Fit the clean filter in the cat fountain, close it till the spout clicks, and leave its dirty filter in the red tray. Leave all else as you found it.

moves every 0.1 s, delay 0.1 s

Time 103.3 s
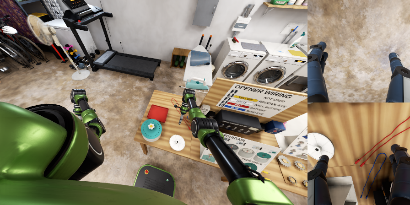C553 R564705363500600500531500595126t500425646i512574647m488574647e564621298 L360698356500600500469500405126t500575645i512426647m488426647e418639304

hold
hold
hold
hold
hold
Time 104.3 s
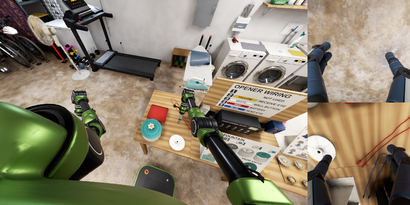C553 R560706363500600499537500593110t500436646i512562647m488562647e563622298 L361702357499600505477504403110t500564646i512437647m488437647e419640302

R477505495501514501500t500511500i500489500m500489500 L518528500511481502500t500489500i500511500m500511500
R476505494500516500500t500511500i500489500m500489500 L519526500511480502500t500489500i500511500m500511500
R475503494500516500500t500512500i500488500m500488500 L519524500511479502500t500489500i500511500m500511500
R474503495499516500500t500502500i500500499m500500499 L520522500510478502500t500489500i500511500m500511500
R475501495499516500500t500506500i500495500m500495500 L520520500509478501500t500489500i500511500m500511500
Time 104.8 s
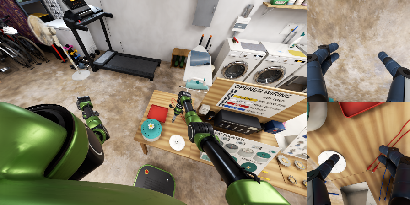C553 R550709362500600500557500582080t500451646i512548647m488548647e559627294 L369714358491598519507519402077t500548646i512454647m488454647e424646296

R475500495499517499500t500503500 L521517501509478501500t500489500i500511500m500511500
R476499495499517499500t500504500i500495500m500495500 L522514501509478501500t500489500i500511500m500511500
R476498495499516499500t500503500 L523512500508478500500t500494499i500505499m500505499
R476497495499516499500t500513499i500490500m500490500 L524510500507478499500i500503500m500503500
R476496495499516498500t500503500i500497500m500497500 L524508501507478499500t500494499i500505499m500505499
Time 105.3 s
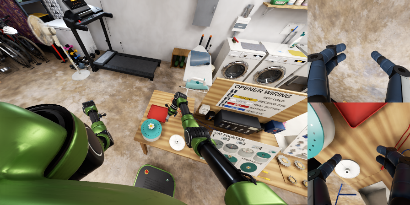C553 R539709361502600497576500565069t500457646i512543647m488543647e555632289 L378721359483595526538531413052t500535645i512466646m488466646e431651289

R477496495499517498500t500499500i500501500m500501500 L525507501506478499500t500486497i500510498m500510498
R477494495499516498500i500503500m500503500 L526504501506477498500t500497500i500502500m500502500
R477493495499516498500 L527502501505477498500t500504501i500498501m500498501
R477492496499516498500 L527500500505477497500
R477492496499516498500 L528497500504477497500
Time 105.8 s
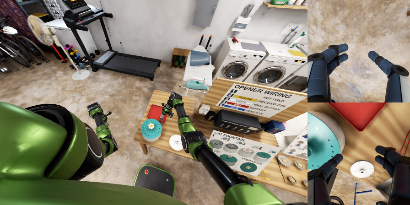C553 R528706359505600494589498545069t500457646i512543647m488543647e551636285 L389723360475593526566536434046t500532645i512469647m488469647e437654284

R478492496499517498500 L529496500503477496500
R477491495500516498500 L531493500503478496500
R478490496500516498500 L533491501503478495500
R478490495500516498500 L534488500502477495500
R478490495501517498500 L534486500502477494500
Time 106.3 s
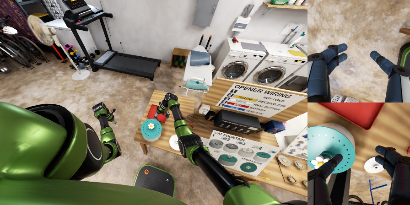C553 R518703358506599492598495521069t500456646i512543647m488543647e548639281 L402720361473594521586534462048t500533645i512468647m488468647e442656279

R478490495501517499500 L535484500501477494500
R478490494502516499500 L537481500501478493500
R479490494502516499500 L538478500501478493500
R479490494502516499500 L539476499500478492500
R480491493503516500500 L539474499500478492500
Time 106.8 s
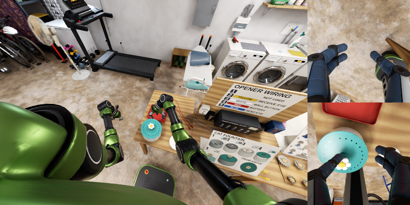C553 R508699356507599492600493496069t500456646i512543647m488543647e545642276 L418712361476596513597525494048t500533645i512468647m488468647e447658274

R480491492503516501500 L539472498499478491500
R481493489503516501500 L538469497499478491500
R482494487504516501500 L538467497499479491500
R485497485504516502500 L537465496499479490500
R486499482504515502500 L536464496498479490500
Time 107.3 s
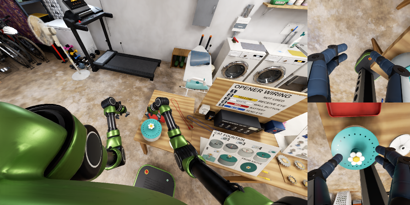C553 R500696352504600496596495472069t500456646i512543647m488543647e543647268 L435699360486599505596513526048t500533645i512468647m488468647e450658271

R489501480503514502500 L533464496498479490500
R491502479503512502500 L530466496498481490500
R494504480503510502500 L524472496499484492500
R496504482502508502500 L517478496499488493500
R499503488 L510487497
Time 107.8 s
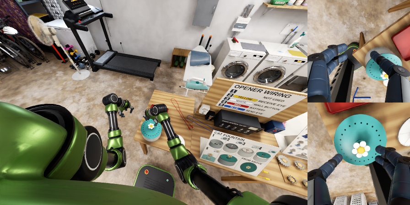C553 R496697344501600500589499455069t500456646i512543647m488543647e544652257 L447686359498600500586501551048t500533645i512468647m488468647e451659270

L505494498500497498500
L502498499
hold
hold
hold
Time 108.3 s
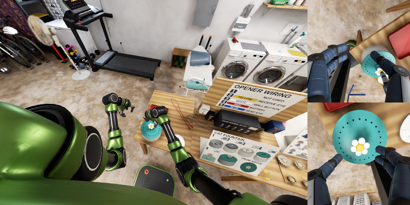C553 R496698343500600500588500453069t500456646i512543647m488543647e545653256 L448684359500600500585500553048t500533645i512468647m488468647e451659270

hold
R501499497
R501499497 L501498497
hold
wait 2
R501509498
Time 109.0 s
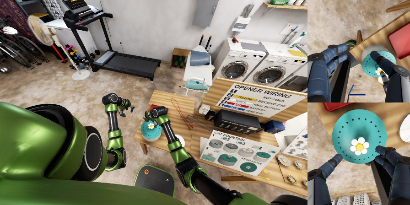C553 R496698343500600500588500453069t500456646i512543647m488543647e545653255 L448684358500600500585500553048t500533645i512468647m488468647e451659270

R502519498
R502527497
R501528498
R501525498
R501520499
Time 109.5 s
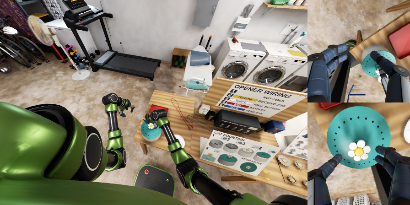C553 R496708342500600499588500453069t500456646i512543647m488543647e545653254 L448684358500600500585500553048t500533645i512468647m488468647e451659270

R501512499
hold
hold
hold
Rt500504500i500496500m500496500
Rt500512500i500488500m500488500
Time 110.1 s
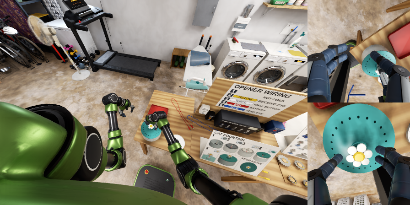C553 R496711342500600500588500453066t500458646i512541647m488541647e545653254 L448684358500600500585500553048t500533645i512468647m488468647e451659270

Ri500488500m500488500
Rt500512500i500488500m500488500
Rt500504499i500497499m500497499
Rt500511497i500492498m500492498
Rt500520493i500486496m500485496
Rt500524492i500483495m500482495
R501498499i500483496
R501494499t500523493i500481496m500480496
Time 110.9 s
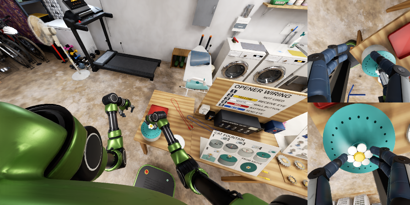C553 R496711342500600500588500453045t500469645i512531646m488531646e545653254 L448684358500600500585500553048t500533645i512468647m488468647e451659270

R501488499
R503481499m500481495
R507478499
R522484502
R538493505
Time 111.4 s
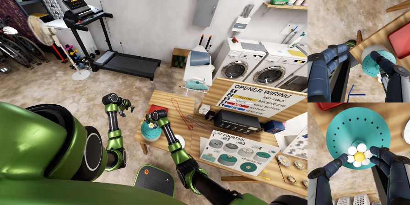C553 R499705343500600500588500453045t500469645i512531647m488531646e546653254 L448684358500600500585500553048t500533645i512468647m488468647e451659270

R553504508
R560510508
R563515508
R563517508
R560519509501500500500
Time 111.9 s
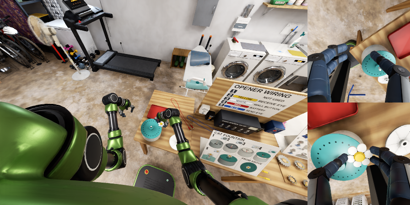C553 R523709347500600500588500453045t500469645i512531647m488531646e553654253 L448684358500600500585500553048t500533645i512468647m488468647e451659270

R556521508
R544521506
R530519504
R515512501
R506506500
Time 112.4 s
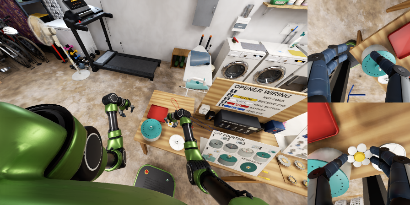C553 R541718350499600500588501453045t500469645i512531647m488531646e558654255 L448684358500600500585500553048t500533645i512468647m488468647e450659270

hold
hold
hold
R500501498 L500501499
R500507499e500508501 L501507499e500508501
R500516498e500517501 L501516499e500517501
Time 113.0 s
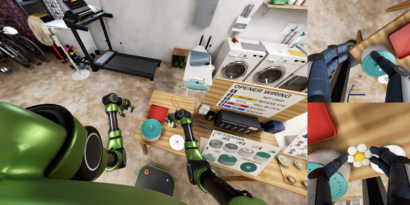C553 R541719350500600501588500453045t500469645i512531647m488531646e558654255 L448684359500600500585500553048t500533645i512468647m488468647e451659270

R501525499e500524501 L501525498e500524500
R501530499e500525502 L500531499e500526499
R501530499e500525502 L500530499e500526499
R500527499e500525501 L500527499e500526500
R500524499e500525501 L500524499e500526501
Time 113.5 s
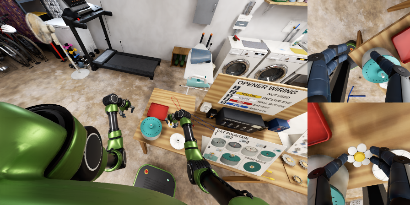C553 R541720350500600500588500453045t500469645i512531647m488531646e558654255 L448686358500600500585500553048t500533645i512468647m488468647e451659269

R500523499e500525501 L500523498e500526501
R500519499e500526500 L500519498e499525503
R500512499e500519500 L501511499e499519503
L501504499
hold
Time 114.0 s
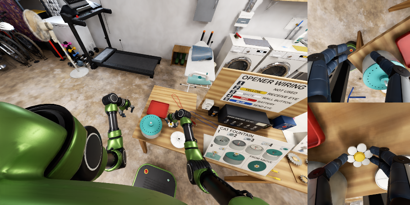C553 R541718350500600501588500453044t500469645i512531646m488531646e558654255 L448684358500600500585500553048t500533645i512468647m488468647e451659270

hold
Rt500519495i500484496m500483496
Rt500508499i500493499m500493499 L500500499
R501500499t500499500i500501500m500501500
Rt500498500i500502500m500502500
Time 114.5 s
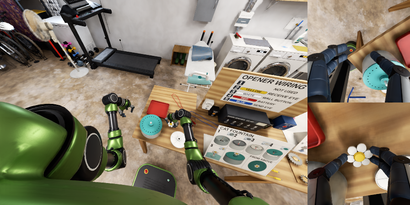C553 R541718350500600501588500453047t500468645i512531647m488532647e558654255 L448684358500600500585500553048t500533645i512468647m488468647e451659270

Rt500498500i500503500m500503500
Rt500497500i500504500m500504500
Rt500490500i500510500m500510500
Rt500490500
Rm500506500
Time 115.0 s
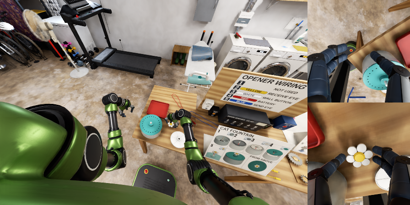C553 R541718350500600500588500453064t500459645i512540647m488541647e558654255 L448684358500600500585500553048t500533645i512468647m488468647e451659270

hold
R500499499
R500490499
R500478498
R496463498
R490452497
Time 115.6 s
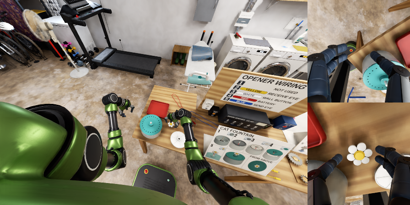C553 R541714350500600501588500453069t500456645i512542647m488543647e558654254 L448684358500600500585500553048t500533645i512468647m488468647e451659270

R478448495
R467450493
R457457492
R450463491
R444470490
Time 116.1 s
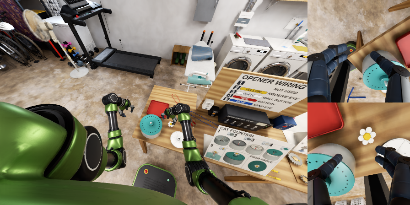C553 R528693348500600501588500453069t500456645i512542647m488543647e554654255 L448684358500600500585500553048t500533645i512468647m488468647e451659270

R441476489
R441484488
R443490489
R453498491
R466505493
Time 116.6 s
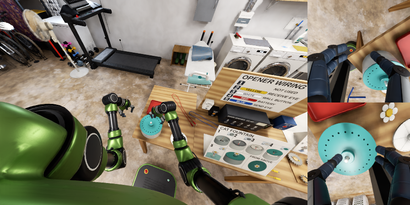C553 R503685344500600501588500453069t500456645i512542647m488543647e546652257 L448684359500600500585500553048t500533645i512468647m488468647e451659270

R481506495
hold
hold
hold
hold
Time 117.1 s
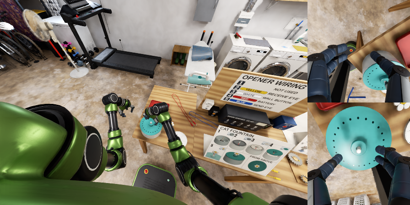C553 R496687342500600500588500453069t500456645i512542647m488543647e544652256 L448684359500600500585500553048t500533645i512468647m488468647e451659270

R500508499
R499516499
R499523499
R500523499
R501521498500501500500
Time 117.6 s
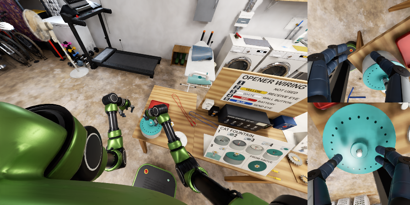C553 R496693343500600500588500453069t500456645i512542647m488543647e545653255 L448684358500600500585500553048t500533645i512468647m488468647e451659270

R501516498
R500510498
R500504499
hold
hold
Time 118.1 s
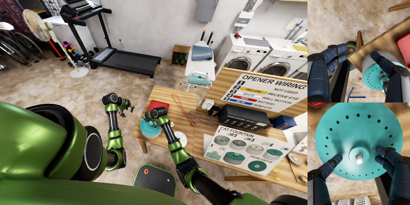C553 R496698342500600500588500453069t500456645i512542647m488543647e545653255 L448684358500600500585500553048t500533645i512468647m488468647e451659270

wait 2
Rt500505500i500496500m500496500
Rt500513500i500488500m500488500
Ri500488500m500488500
Rt500512500i500488500m500488500
Rt500512500i500488500m500488500
Rt500502500i500498500m500498500
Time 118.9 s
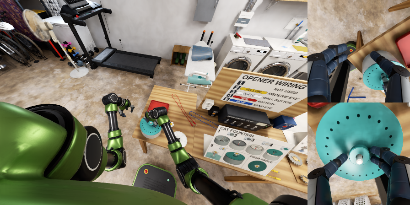C553 R496698342500600500588500453042t500470645i512529647m488530647e545653255 L448684359500600500585500553048t500533645i512468647m488468647e451659270

Rt500509497i500493498m500493498
Rt500517494i500487496m500487496
R501498499t500523491i500482494m500482494
R501493499t500521493
R501485499t500521493i500482495m500481495
